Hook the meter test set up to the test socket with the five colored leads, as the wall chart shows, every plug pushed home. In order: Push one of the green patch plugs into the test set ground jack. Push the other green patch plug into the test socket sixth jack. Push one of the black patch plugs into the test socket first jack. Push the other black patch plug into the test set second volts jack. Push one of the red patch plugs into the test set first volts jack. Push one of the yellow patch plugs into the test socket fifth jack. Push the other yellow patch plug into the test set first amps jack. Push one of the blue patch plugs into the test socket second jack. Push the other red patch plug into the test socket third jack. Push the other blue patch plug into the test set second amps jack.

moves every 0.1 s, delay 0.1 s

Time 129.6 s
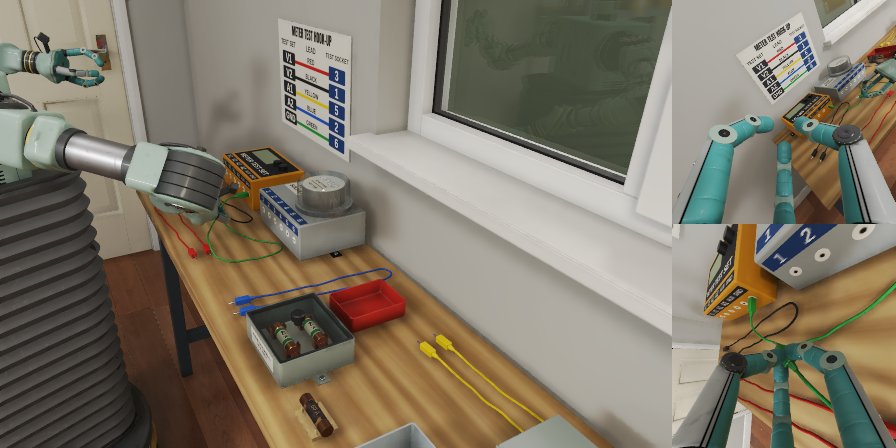C527 R430645550522558578484581444004t500494643i511503645m488503645e443582447 L338573622599514501501500400028t500522647i519489646m481489646e221602611

R548493450500528500500
R546496451501528499500
R542499452501528499500
R539501454502528498500
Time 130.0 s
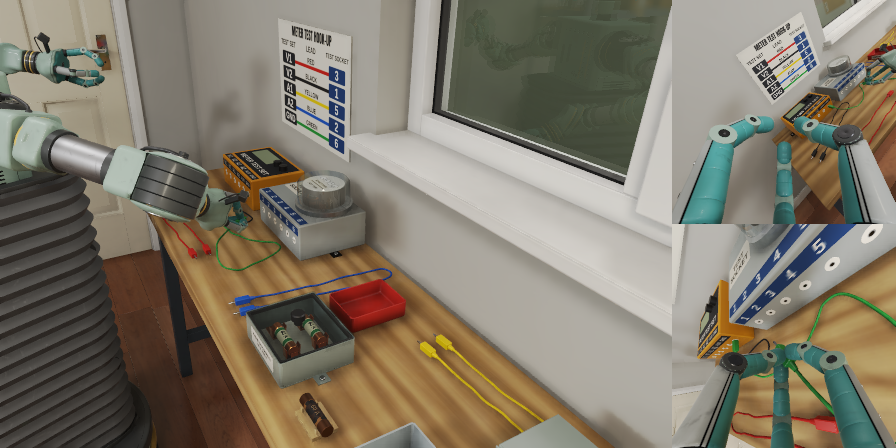C527 R445643535543558569469581451004t500494643i511503645m488503645e439579434 L338573622599514501501500400028t500522647i519489646m481489646e221602611

R536503457501528498500m523493486e495498488
R534505461501528498500e499499496
R533507466501528498500
R531509476501525498500
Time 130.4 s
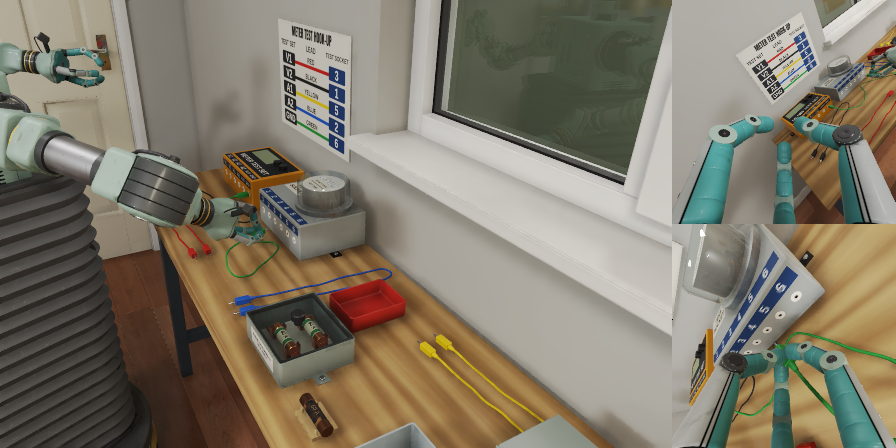C527 R456644522561557555458583462004t500494643i511503645m488503645e436579429 L338573622599514501501500400028t500522647i519489646m481489646e221602611

R528511486501521498500i478493487
R520508493501514499500
R511505497t500508496
Ri478493486m524493486
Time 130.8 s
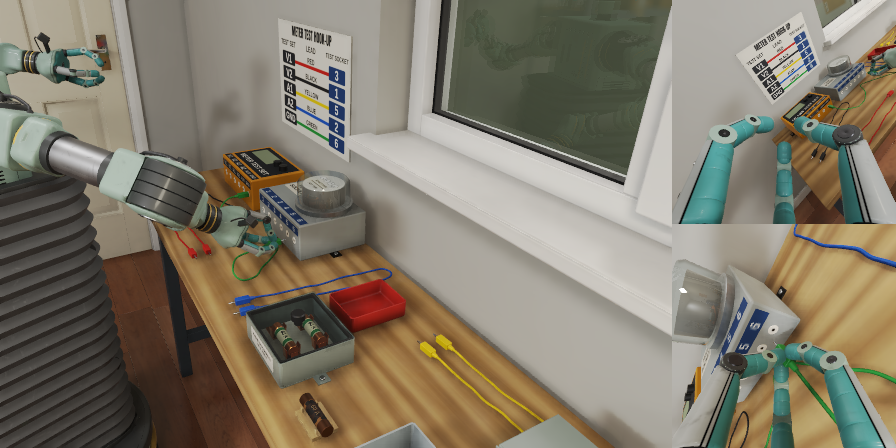C527 R465647517572555542452584473004t500494643i511503645m488503645e438581433 L338573622599515501501500400028t500522647i519489646m481489646e222602611

hold
R500499499500501500500
Rm524493485
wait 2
R503498501500503500500t500508495i477492485m525493484
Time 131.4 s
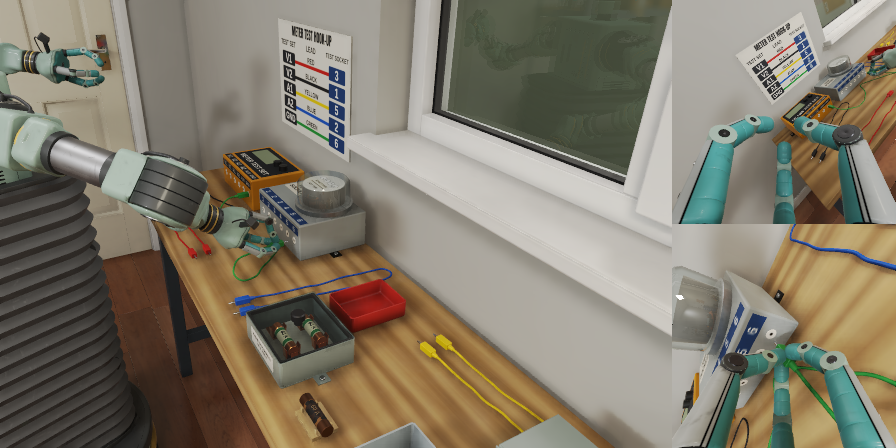C527 R465647517573555540452584474004t500494643i511503645m488504645e438581434 L338573622599514501501500400028t500522647i519489646m481489646e221602611

R506497503500506500500i476492485m526493484
R509497504500506500500i476492484m526493483
R509498505
R507500505
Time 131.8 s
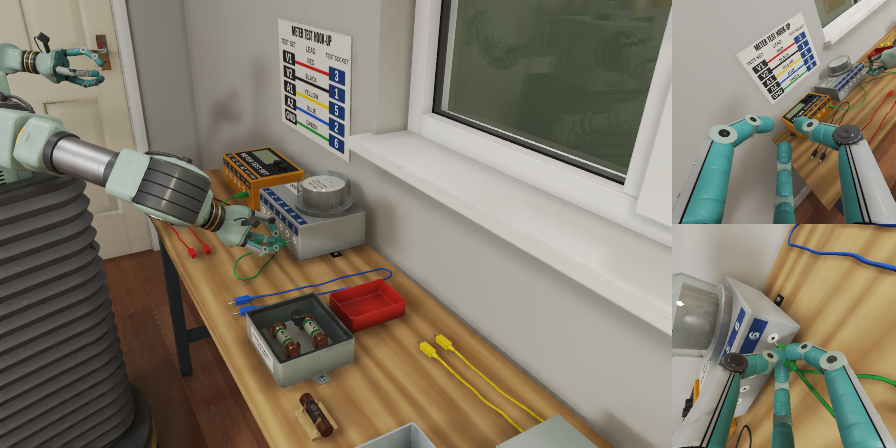C527 R467647518575555537451584476004t500494643i511503645m488504645e439582436 L338573622599514501501500400028t500522647i519489646m481489646e221602611

R504501505500501500500
R504501503i475492484
R504499502
hold
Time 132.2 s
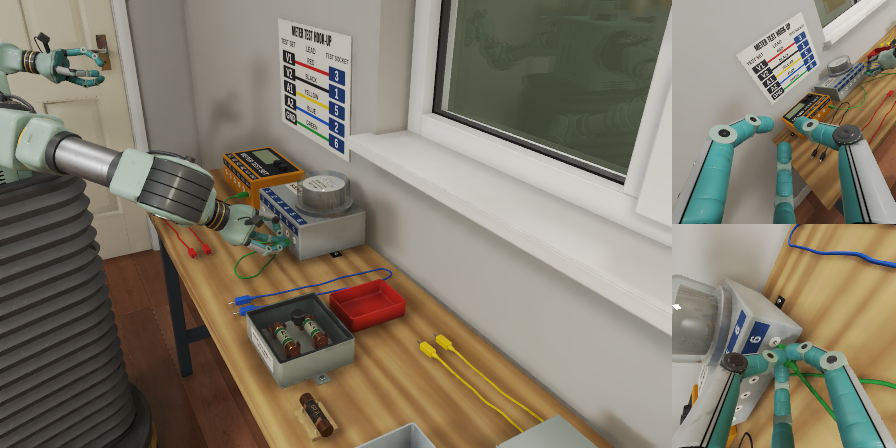C527 R469648519575555536450583477003t500495643i511504645m488504645e440582438 L338573622599514501501500400028t500522647i519489646m481489646e221602611

Ri475492484
hold
Rm526493483
Rt500507496
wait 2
R503498502
R505497503
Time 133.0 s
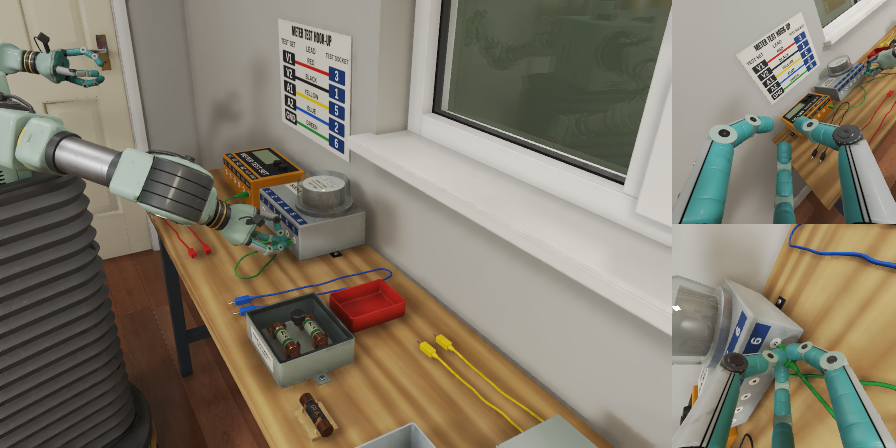C527 R469647519575555536450583476003t500495643i511504645m488504645e440582438 L338573622599514501501500400028t500522647i519489646m481489646e222602611

R507497504i475493484
R508497504
R508498504t500506496m527494483
R509498505t500506497
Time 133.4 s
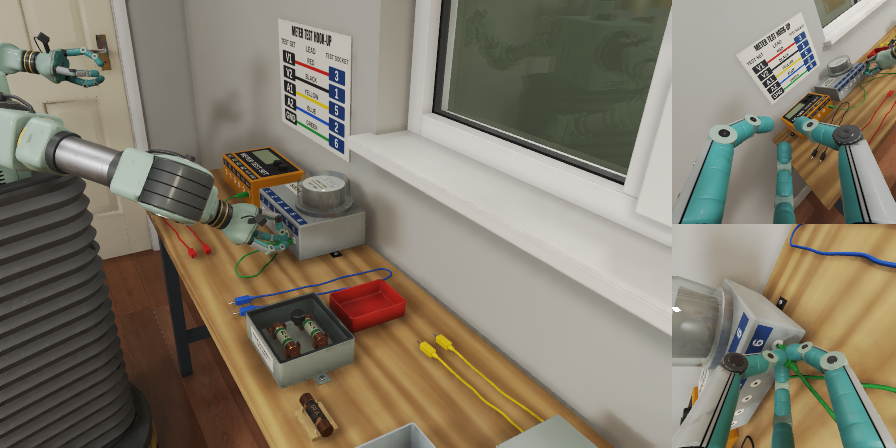C527 R470647520575556536450583476003t500495642i511504645m488504645e440582438 L338573622599514501501500400028t500522647i519489646m481489646e222602611

R510498505
R511498506t500505497
hold
hold
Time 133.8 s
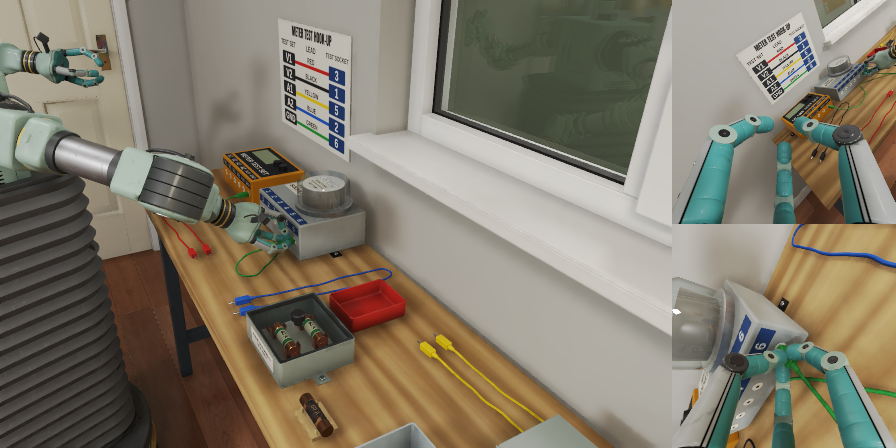C527 R472647521575556536449583476003t500496642i511505645m489505645e440582439 L338573622599514501501500400028t500522647i519489646m481489646e222602611

Rt500504498
hold
Rm526492483
Rt500508495i477488485m522488486
Rt500506496i482491489m517491490
R502499501t500502499i493497497m506497497
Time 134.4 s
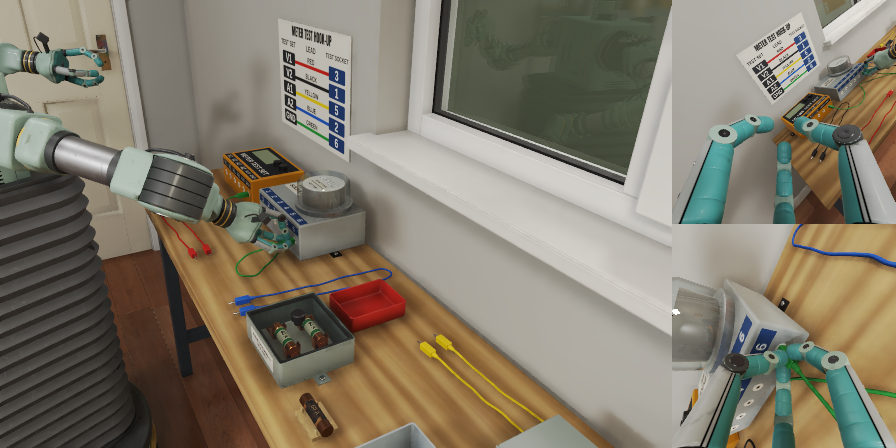C527 R472647521575556536449583476003t500497641i512504645m489505645e440582439 L338573622599514501501500400028t500522647i519489646m481489646e222602611

R498498499t500499500i500501500m500501500
R496499498t500496501i501502500m499501500
R495497498t500495501i502502500m498502500
R492486497501496498500t500495501i502503500m497502500
